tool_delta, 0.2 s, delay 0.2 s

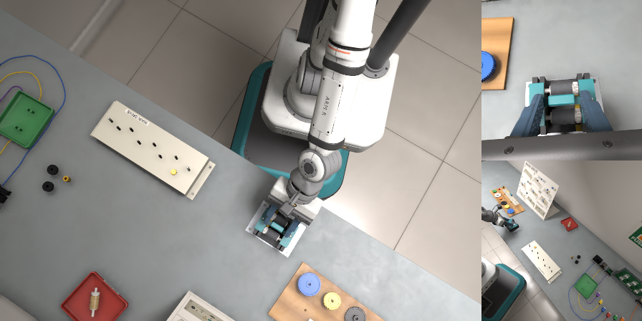R 89 1110 81, -32 80 -51, -85 0 53, 46. Camera 1169, 0 98 21, 100 0 0

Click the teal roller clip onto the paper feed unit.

R519500472500500500529
